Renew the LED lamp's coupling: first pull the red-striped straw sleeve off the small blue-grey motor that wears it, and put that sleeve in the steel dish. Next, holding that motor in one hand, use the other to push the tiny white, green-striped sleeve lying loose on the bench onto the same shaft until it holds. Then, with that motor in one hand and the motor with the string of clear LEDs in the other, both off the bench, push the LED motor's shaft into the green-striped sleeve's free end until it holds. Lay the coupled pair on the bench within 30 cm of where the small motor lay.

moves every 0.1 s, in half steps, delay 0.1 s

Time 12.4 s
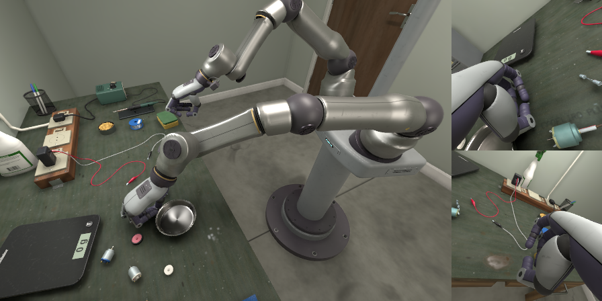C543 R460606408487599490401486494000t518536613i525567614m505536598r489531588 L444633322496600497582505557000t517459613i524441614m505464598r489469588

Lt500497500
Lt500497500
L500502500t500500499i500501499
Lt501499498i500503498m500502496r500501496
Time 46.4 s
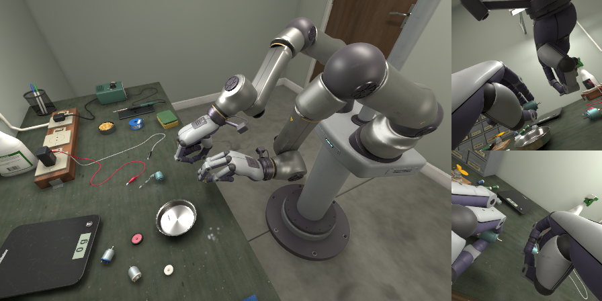C543 R474609352482597487409478464000t516542613i523555614m505532580r489528571 L486605338412545485542588521015t516464637i524433638m506432638r489472570

hold
hold
hold
hold
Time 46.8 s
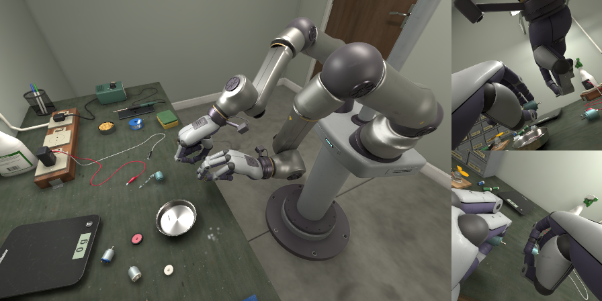C543 R474609352482597487409478464000t516542613i523555614m505532579r489528571 L486606339412545485542588521015t516464637i524433638m505432638r489472570

hold
hold
Lt502483495
hold
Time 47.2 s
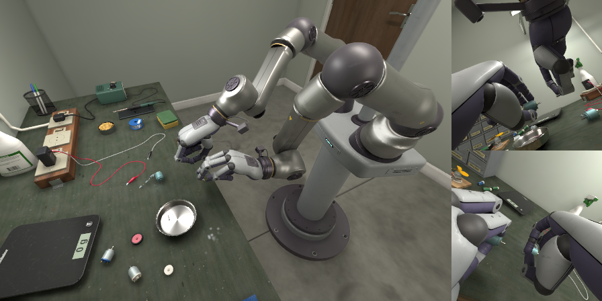C543 R474609352482597487409478464000t516542613i523555614m505532579r489528571 L486606339412545485542588521015t516464637i524433638m506432638r489472570

hold
hold
hold
hold
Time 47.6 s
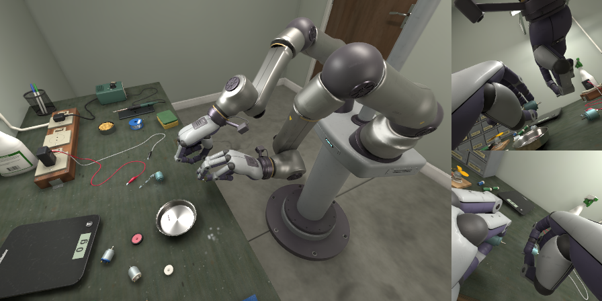C543 R474609352482597487409478464000t516542613i523555614m505532579r489528571 L486606339412545485542588521015t517465637i524433638m505433638r489472570

hold
hold
hold
R504500493
R507500486
